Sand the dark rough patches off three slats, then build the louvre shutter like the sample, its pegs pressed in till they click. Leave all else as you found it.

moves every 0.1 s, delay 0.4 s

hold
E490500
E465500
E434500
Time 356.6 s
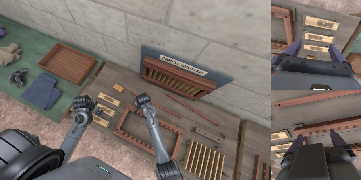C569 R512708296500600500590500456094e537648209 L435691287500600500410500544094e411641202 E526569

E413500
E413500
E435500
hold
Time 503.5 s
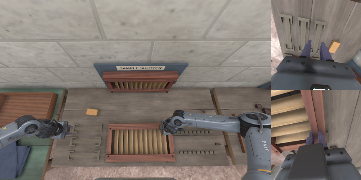C569 R549721261501600499501501600019e611609257 L388694259498600500502500600032e350574219 E500569

hold
hold
R500500500
hold
R500494499
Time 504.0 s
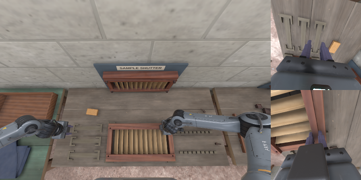C569 R549721261501600500501500600019e611608257 L388694259498600500502500600032e350574219 E500569

R500484500
R508479505500498500518
R521480512500495500500
R533487518500493500500
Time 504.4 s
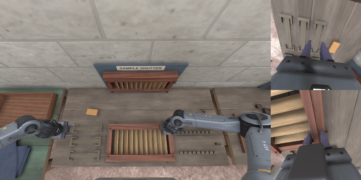C569 R549721261501600500501500600032e612609257 L388694259498600500502500600032e350574219 E500569

R539498521499491500500
R541505523499490500500e515483492
R540508523500490501500e513484493
R539512522501490501500
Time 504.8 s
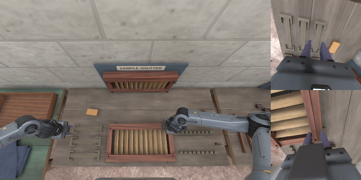C569 R553713264501600500498500600032e617603256 L387694259498600500502500600032e350574219 E500569

R535516519500491500500
R525518514500494500500
R512519508500497500500
R504514502
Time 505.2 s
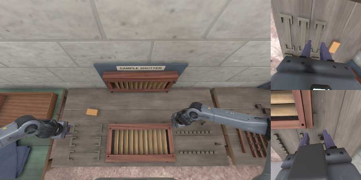C569 R571714273500600500483500599050e624595252 L387694259499600500502500600032e350574219 E500569

R500506500
hold
hold
hold
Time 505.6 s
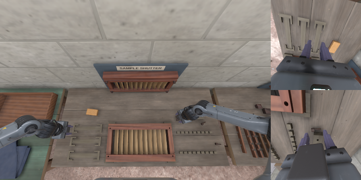C568 R583722279500600500474500596050e624596251 L388694259498600500502500600032e350574219 E500569

hold
R496507499
R493515498500501500500
R494517498
R498515499
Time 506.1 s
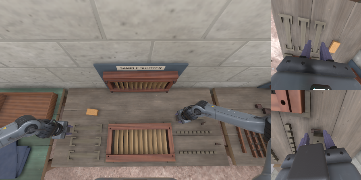C569 R583724279500600500474500596050e623597251 L388694259498600500502500600032e350574219 E500569

R500514500
R500512500
R500506500
hold
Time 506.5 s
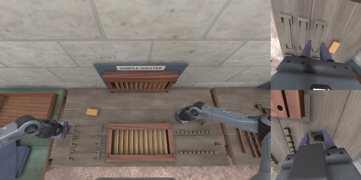C569 R581728279500600500474500597050e620600252 L387694259498600500502500600032e350574219 E500569

R500500501
R500500500501501500460
R500500500500501500460
R500500500500500500460
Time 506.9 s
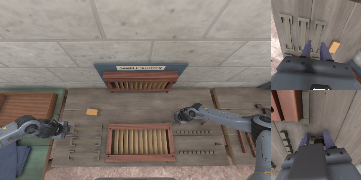C568 R581734279500600500474500597050e618604253 L387694259498600500502500600032e350574219 E500569

hold
R500500499500500500460
R500500499500500500490
R500500500500500500490
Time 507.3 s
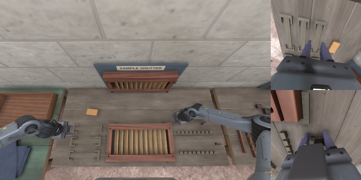C568 R581734279500600500475500597050e618604253 L388694259498600500502500600032e350574219 E500569

R500500500500500500490
hold
hold
hold
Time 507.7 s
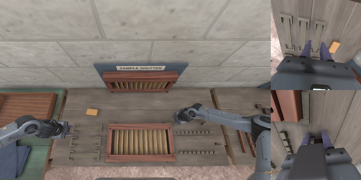C569 R581734279500600500475500597041e618604253 L388694259498600500502500600032e350574219 E500569

hold
R500490499500499500500
R499481496500496500500
R499483490500491500500
R496489483499486500500e507490498
R495493485500484500500e504492501
R495495491500484500500
R496497496500484500500
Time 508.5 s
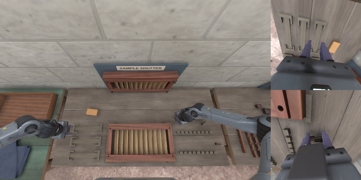C568 R580728277500600501471500596041e620601252 L388694259499600500502500600032e350574219 E500569

R495499500500483500500
R495501503500483500500
R495501505500483500500
R495501505500483500500
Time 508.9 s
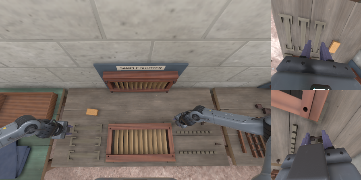C569 R578725272500600500451500587041e623597252 L388694259498600500502500600032e350573219 E500569

R496501505500484500500
R495501507500484500500
R495502510500483500500
R495505515500483500500
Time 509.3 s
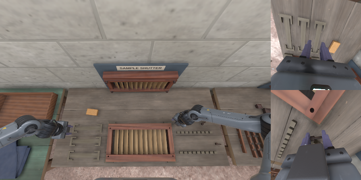C568 R576725273500600500428500569041e621597254 L388694259498600500502500600032e350573219 E500569

R495507519500484500500e485501516
R495508523500485500500
R496510523500487500500
R498512514500492500500
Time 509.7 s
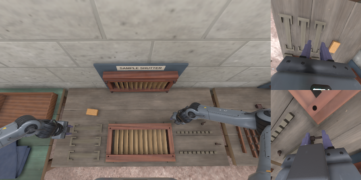C568 R574726277500600500412500548041e618597258 L388694259498600500502500600032e350573219 E500569

R500513506500497500500
R500508501500499500500
R500503500
hold
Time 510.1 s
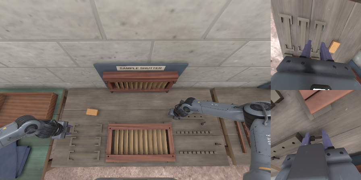C568 R572731287500600500404500528041e611599264 L388694259498600500502500600032e350574219 E500569

hold
R500500500500500500512
hold
hold
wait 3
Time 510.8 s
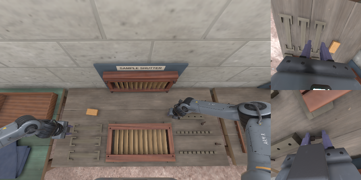C568 R572733287500600500404500526041e608601265 L388694259498600500502500600032e350574219 E500569

R500498500
R500489500500501500500
R501479500500502500486
R502478500499507501500
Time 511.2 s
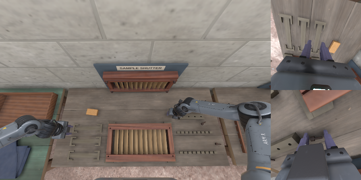C569 R572733287500600500404500526053e608601265 L388694259498600500502500600032e350574219 E500569

R502482500498513503475
R502487499498516503500
R503491500498516503500
R502493499498516504500
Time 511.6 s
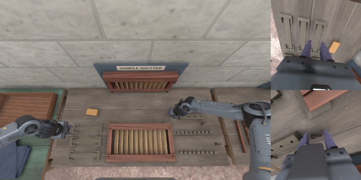C569 R572729287500600500404500528053e611598265 L388694259498600500502500600032e350573219 E500569

R502494499498517504500
R502495500498517503500
R502495500498516503500e506496495
R502496500498516504500
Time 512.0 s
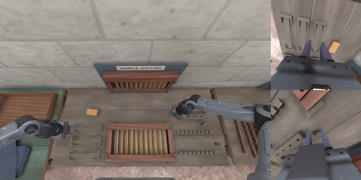C569 R573722287495600498413497549028e616595261 L388694259499600500502500600032e350574219 E500569

R503497501498517504500
R503497500498517503500
R503497500498516503500
R502497500498516504500
